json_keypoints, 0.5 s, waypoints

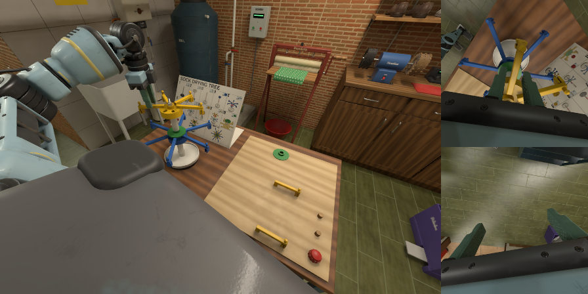R 367 -403 1197, 1 1 -100, 86 51 1, 110. L 373 607 1128, 2 -1 -100, 80 60 1, 28. Base. Head 39 44. Camera 107 52 1424, 56 46 -69, 63 -78 0
{"right": {"points": [365.3, -404.1, 1317.4, 310.5, -436.1, 1196.6, 422.6, -370.2, 1198.3]}, "left": {"points": [370.6, 608.3, 1248.2, 391.8, 621.6, 1128.4, 353.6, 592.8, 1128.0]}, "base": [0.0, 0.0, 0.000], "head": [0.682, 0.761]}

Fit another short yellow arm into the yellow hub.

{"right": {"points": [365.3, -404.3, 1317.3, 310.5, -436.3, 1196.5, 422.6, -370.4, 1198.2]}, "left": {"points": [361.0, 544.5, 1263.5, 386.0, 546.0, 1143.8, 338.6, 540.5, 1143.3]}, "base": [0.1, 0.0, 0.000], "head": [0.680, 0.760]}
